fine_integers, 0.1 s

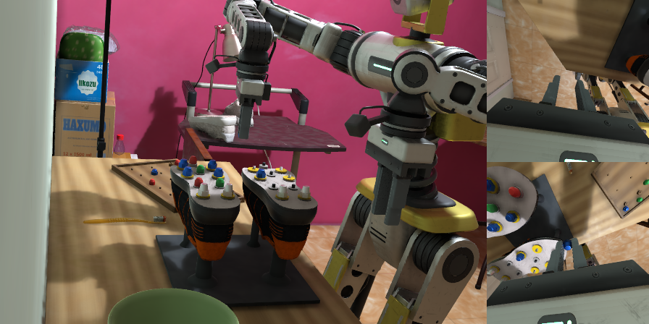R 344 -146 1031, 1 -1 -100, -31 -95 1, 16. L 330 359 1047, 0 0 -100, -14 -99 0, 30. Base. Camera 892 1043 1350, -41 -87 -28, -91 39 12
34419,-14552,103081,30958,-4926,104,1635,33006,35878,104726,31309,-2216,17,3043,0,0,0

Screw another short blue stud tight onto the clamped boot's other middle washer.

33399,-11360,103981,31358,115,120,1142,33001,35877,104703,31308,-2215,17,3043,-4,-1,-2
